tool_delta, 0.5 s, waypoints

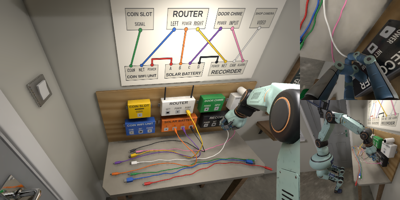R 425 553 538, 0 96 29, -13 -29 95, 12, tips 0 28 101, 7 -2 143, -7 -2 143. Base. Head -8 34. Camera 1428, 0 56 83, 100 0 0

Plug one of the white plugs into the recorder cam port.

R500507501499500500508t500500499i481502489m520502489 B500500500 E500501
